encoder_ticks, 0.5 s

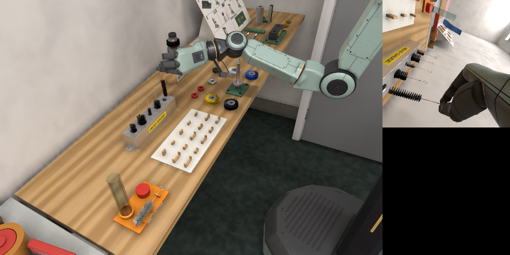R joints -20 7 101 60 -42 -127, 648 339 194, 91 33 -25, -28 94 20, 0, tips 20 47 148, 23 62 150, 8 54 75, -13 52 67. Torso joints 707. Base. Camera -47 881 684, 54 -51 -67, -73 -68 -7
1819,2132,3202,2729,1566,603,0,20,47,148,23,62,150,8,54,75,-13,52,67,707,0,0,2048

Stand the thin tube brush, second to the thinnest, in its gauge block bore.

1817,2126,3195,2751,1584,566,1,21,56,146,24,53,147,8,53,76,-13,52,67,707,0,0,2048
